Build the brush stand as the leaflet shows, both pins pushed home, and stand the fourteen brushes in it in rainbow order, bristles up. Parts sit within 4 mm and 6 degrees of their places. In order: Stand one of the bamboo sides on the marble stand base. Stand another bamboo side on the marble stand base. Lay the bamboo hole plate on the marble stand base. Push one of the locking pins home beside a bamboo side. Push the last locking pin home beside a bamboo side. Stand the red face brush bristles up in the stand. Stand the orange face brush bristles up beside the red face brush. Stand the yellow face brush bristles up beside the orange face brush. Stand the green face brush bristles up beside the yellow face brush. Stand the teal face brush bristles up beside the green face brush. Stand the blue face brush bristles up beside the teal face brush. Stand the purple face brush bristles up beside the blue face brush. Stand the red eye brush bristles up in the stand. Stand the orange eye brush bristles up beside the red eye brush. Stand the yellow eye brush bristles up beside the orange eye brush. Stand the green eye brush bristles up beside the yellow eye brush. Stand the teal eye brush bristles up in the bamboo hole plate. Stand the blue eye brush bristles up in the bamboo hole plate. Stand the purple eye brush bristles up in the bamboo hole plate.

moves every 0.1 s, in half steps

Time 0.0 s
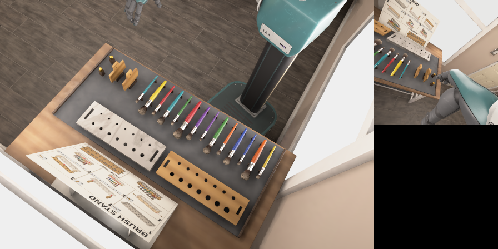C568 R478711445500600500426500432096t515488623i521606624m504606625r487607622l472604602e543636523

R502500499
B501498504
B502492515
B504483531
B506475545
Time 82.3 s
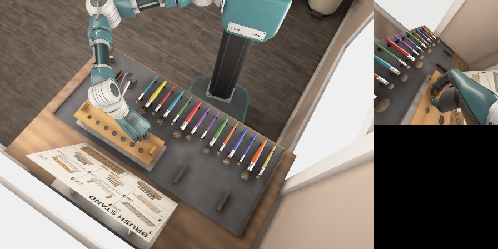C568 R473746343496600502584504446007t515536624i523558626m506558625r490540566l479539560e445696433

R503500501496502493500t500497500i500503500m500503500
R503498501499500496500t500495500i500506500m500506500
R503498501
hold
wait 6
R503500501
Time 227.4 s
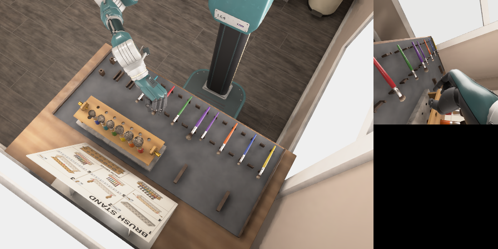C568 R488742361492589455591488460010t515529625i516564625m506544574r490540566l479539559e443718466

R556510473530504483500
R558510472532502483500
R559510474532502483500
R558510472532504481500
R556510473530504482500
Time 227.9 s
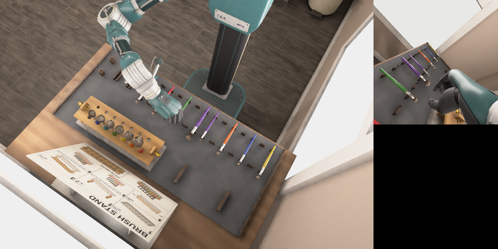C568 R502745355506598480588485454010t515529625i516564625m506544574r490540566l479539559e448722445

R557512474530504483500
R556512473530504483500
R554512473530504483500
R551512476526502485500
R544520485521502489500
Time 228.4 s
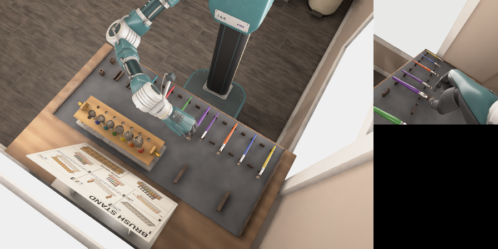C568 R517749349521597508584486448010t515529625i516564625m506544574r490540566l479539559e457724429

R533530497515502493500
R521532506507502496500e508512499
R511524507
R506514504
hold
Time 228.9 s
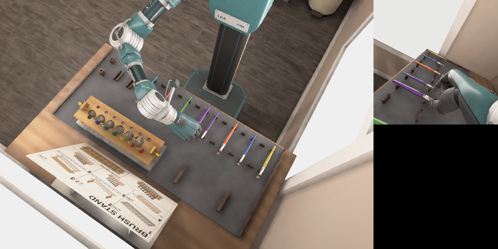C568 R522756349526596515583486446010t515529625i516564625m506544574r490540566l479539559e460727427

R503500501
hold
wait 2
R511508513
R519518525
R521528531
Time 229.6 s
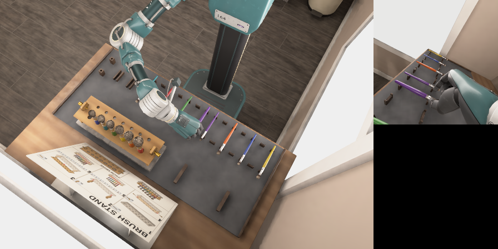C568 R523758352525596514583486446010t515529625i516564625m506544574r490540566l479539559e460729429

R520530527501500497500
R513526514
R506518504
R503510501
hold
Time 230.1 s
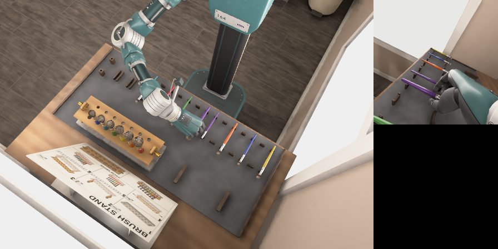C568 R526763355527595515583485445010t515529625i516564625m506544574r490540566l479539559e460732433

hold
Rt500504500i500498500
Rt500506500i500496500
Rt500506500i500496500
Rt500506499i500495500
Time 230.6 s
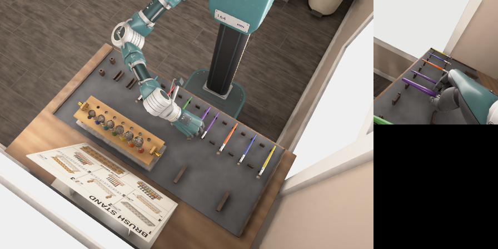C568 R526763355527595515583485445003t515534625i516561625m506544574r490540566l479539559e460732433

Rt500502499i500495500
Rt500502499i500499499
Rt500506498i501495498m500500499r500500499l500500499
Rt501508498i501495498m500500497r500500497l500500497
hold
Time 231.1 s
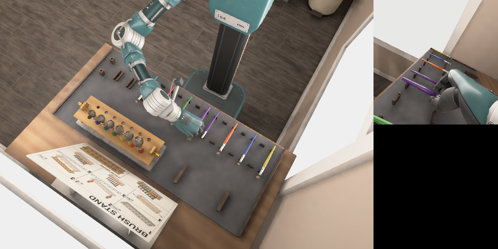C568 R526763355527595515583485445001t515536624i516559625m506544572r490540564l479539557e460732433

Rt500507498m500500497r500500497l501501497
Rm500500497r500500497
Rm500500497l500501498
hold
R503496501m500500497r500501498l500501498
R503480501
R497462503497500503500
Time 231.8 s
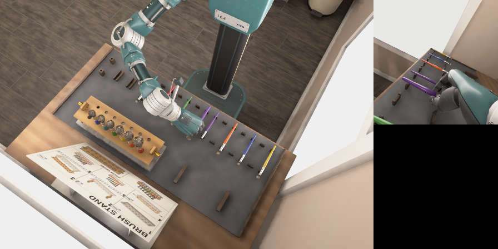C568 R526762355527595515582485445001t515536624i516559625m507544567r490541559l479541553e460731433

R478448510490500508500r500501499
R456444519484502514500
R439452525477504518500
R429462528471504520500
R425466529470504523500
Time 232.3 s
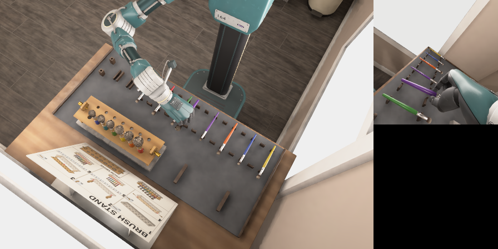C568 R512749359514599497583487446001t515536624i516560625m507544566r490541559l479541553e450724442

R425468529470504523500
R425470529470504523500e466464579
R425470529470504523500
R425470529472504522500
R427470527472504522500
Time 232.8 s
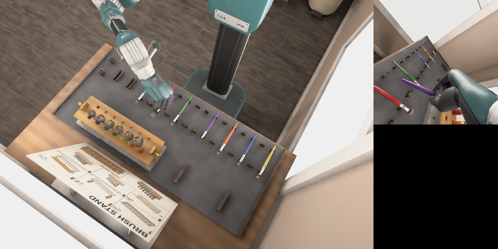C568 R490741366492595469583489446001t515536624i516560625m507544566r490541559l479541553e442715464

R427470527470504523500t502506498i501494498
R425472529470504523500
R425472529470504523500
R427472527470504523500
R427472527472504522500
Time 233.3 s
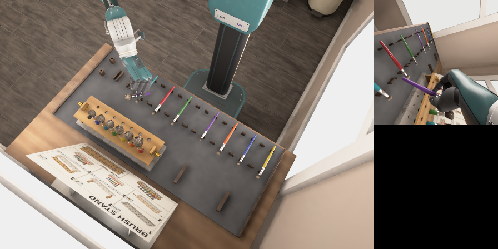C568 R468732373472578445583492445001t516536624i516559625m507544566r490541559l479541553e440702489

R427472527472504522500
R426472525470502523500
R430474524469502521500
R439478514474502517500
R450484502480502515500
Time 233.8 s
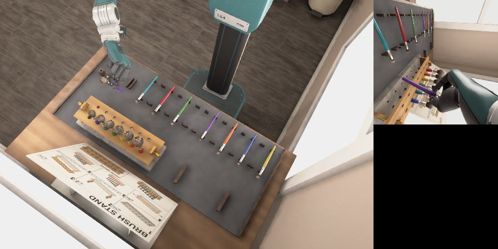C568 R447724379457555428583493445001t516536624i516559625m507544566r490541559l479541553e444682505

R456488494480502515500
R451490474478504516500
R444494447477504518500
R450500433480502515500e482570453
R459502436485502511500e486566448
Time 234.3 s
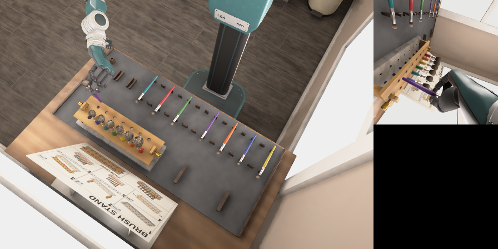C568 R432723370448534421582494443001t516536624i516559625m507544566r490541559l479541553e442690500

R474496448489502510500e492556458
R484502465492502507500e496540470
R490496476e497524478
R495496485e497512486
R499500492t500506499
